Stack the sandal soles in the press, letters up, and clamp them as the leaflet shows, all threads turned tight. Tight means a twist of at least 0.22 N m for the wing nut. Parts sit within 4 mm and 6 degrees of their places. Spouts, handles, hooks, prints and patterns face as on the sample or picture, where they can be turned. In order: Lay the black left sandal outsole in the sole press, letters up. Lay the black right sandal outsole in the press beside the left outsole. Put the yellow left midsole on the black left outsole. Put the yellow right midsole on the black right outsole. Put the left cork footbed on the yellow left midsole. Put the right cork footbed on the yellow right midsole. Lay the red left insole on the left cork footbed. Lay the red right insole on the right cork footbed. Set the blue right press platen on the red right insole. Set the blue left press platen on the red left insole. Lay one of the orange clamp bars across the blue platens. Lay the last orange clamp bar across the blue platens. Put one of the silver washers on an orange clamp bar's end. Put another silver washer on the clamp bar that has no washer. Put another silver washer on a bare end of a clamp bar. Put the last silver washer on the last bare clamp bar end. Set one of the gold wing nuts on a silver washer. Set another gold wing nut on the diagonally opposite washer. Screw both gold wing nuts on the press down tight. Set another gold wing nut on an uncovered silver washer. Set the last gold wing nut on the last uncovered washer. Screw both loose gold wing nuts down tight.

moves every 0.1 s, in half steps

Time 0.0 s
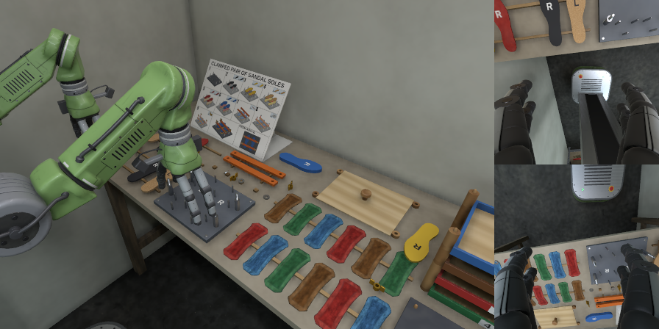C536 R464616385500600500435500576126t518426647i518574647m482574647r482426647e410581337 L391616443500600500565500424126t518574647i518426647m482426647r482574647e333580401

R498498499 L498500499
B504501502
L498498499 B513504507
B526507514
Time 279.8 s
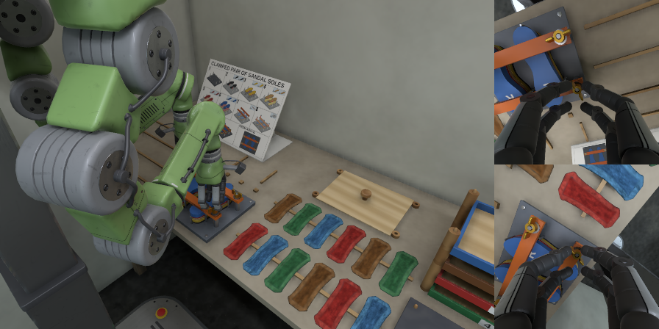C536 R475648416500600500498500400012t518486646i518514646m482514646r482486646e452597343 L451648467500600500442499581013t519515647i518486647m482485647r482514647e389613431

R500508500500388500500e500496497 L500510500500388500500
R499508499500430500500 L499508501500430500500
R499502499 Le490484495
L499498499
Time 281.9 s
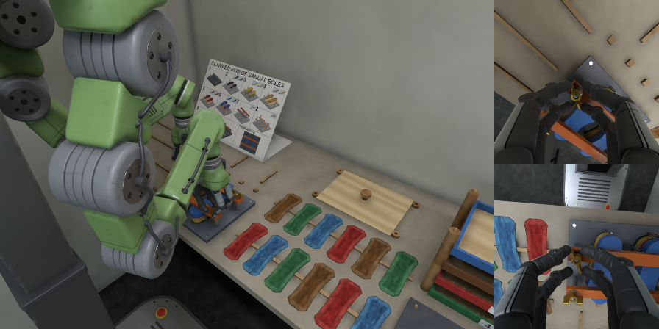C536 R475653416500600500426500567013t519485647i518514646m482515647r482486646e452608344 L451653467499600500600501491015t519515647i518484647m482485647r482515646e387610430

R499502499500620500500m500497499 L499500499500620500500
R499498499500604500500t499503499 L499496499500604500500i500505499
R500480500500520500500 L500480500500520500500
R500464500500432500500 L500466500500430500500
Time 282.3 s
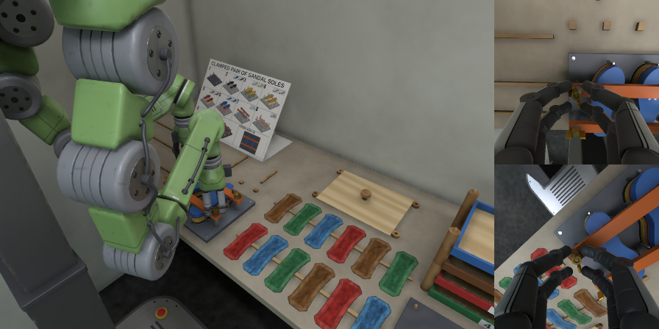C536 R475652416500600500476500597012t518486647i518514646m482514647r482486646e452609345 L451652467499600500578501437013t519515647i518486647m482485647r482514646e386608430

R499472499500388500500m500498499 L499472499501388499500r500499500
R499490499500380500500t500499500m500501500 L499490499501382499500i500499500r500501501
R499498499500380500500m500502500 L499498499500380500500i500497501
R497500500499380499500 L500498500500380500500
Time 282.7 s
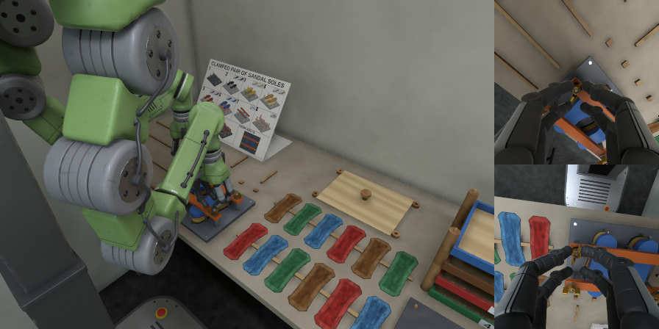C536 R475648416500600500411500545012t518486646i518514646m482513646r482486646e452605345 L451648467500600501598500518011t519515647i518488646m482485647r482514647e387609431

R499500501499380499500t500499500 L500500500500382500500
R500500500500380500500 L499500499500380500500
R500500497500382500500e497476494 L499500499501380499500
R499500499500380500500 L499500499501380499500
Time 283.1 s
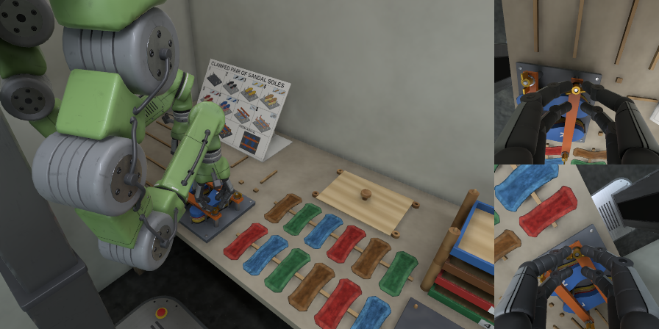C536 R475649416500600500409500459013t518486646i518514646m482514646r482486646e452602344 L451648467500600501547500588013t519515647i518486647m482485647r482514647e388611431

R499498499500380500500 L499500499500382500500
R499498499500380500500 L499500499500380500500
R499500499500382500500 L500500500500380500500
R499500499500380500500 L500500500499380499500
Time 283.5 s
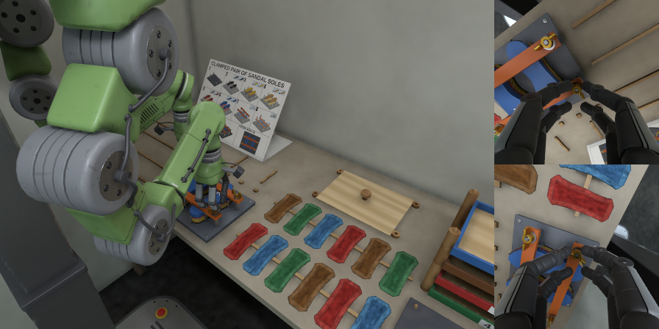C536 R475649416500600500475500403013t518485646i518514646m482514646r482486646e452598344 L451648467500600501461499592013t519515647i518486647m482485647r482514647e389613431

R497504500500380500500e499494496 L499506499500382500500
R499512499500398500500 L499512499500398500500
R500522500501480501500 L499520499500480500500
R500524500503568500500 L497526500500568500500
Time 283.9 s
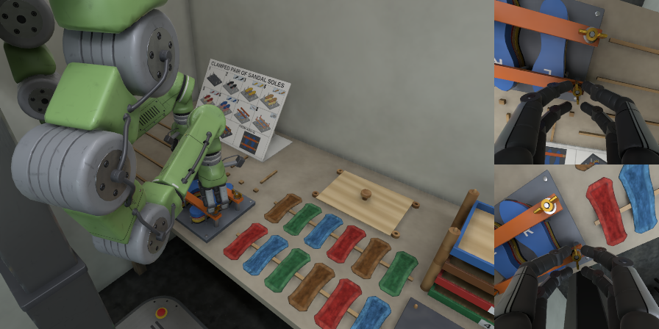C536 R475651416500600500533500406013t518485646i518514646m482514646r482486646e452597343 L451651467500600500416499555013t519515647i518486647m482485647r482514647e388615431

R500516500501612499500 L499518499500612500500
R497506500500620500500 L499506499500620500500
R497502500500620500500 L499500499500620500500r500499499
R499500499500620500500 L500500500500620500500r500498499
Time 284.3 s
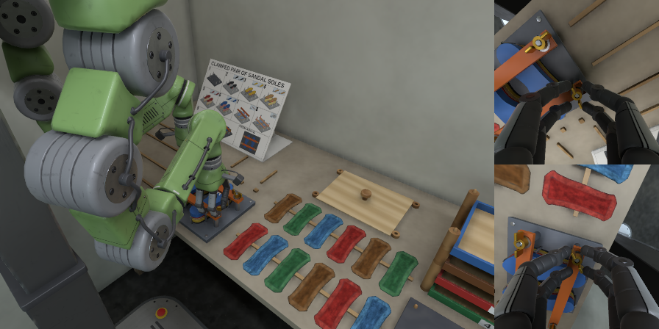C536 R475654416500600500451500413013t518485647i518514646m482516647r482486646e451601343 L451653467500600500487500599014t519515647i518485647m482485647r482516647e387614431

R499500499500620500500m500497499 L500500500500620500500
R500500500500620500500t500502500 L499500499500620500500i500502499r500498499
R500500500500620500500m500496499 L497500500500620500500i500503499
R497500500500620500500 L499500501500620500500r500497499
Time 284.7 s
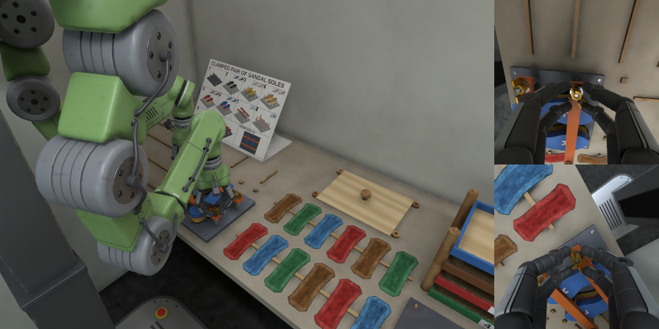C536 R475654416500600500401500484013t518485647i518514646m482516647r482486646e452604343 L451654467500600500569500572016t519515647i518483647m482485647r482515647e387613430

R497500500500620500500 L500500500500620500500i500504499
R500500500500620500500m500496499 L500498500500620500500i500504498
R500500500500620500500 L499498499500620500500i500505498
R500500500500616500500t501503499 L499500501500614500500
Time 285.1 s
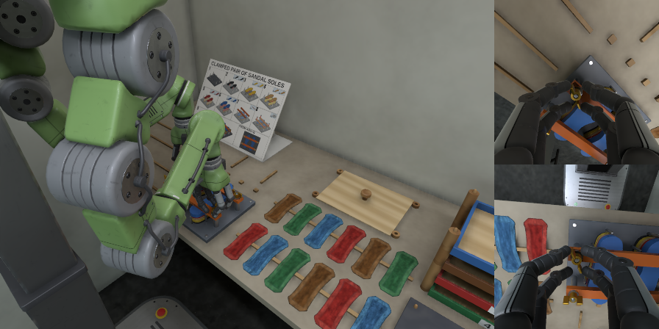C536 R475654416501600500426501567013t518485647i518514646m482515647r482486646e452607344 L451654467500600500600500491015t519515647i518484647m482485647r482514646e387611430

R499500499501592501500 L500500500500592500500
R499500499501564501500 L500498500500564500500i500505499
R500498500500534500500t500502499 L499498499500532500500
Rm500497500 L499500499500510500500
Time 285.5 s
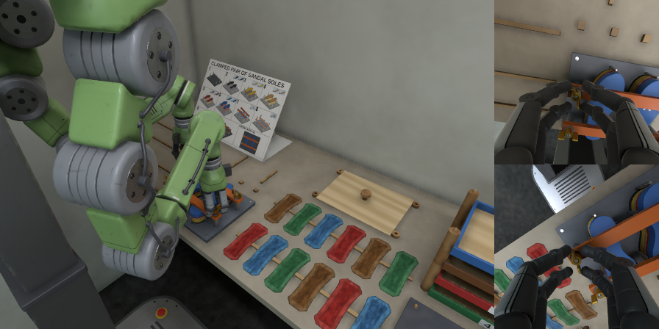C536 R475654416500600500468500595013t519486647i518514646m482514646r482486646e452609344 L451654467499600500583501444014t519515647i518485647m482485647r482514646e386610430

hold
Rt499502499
R499496499500496500500m500498499 L499496499500496500500r500499500
R499480499500478500500 L499480499500478500500
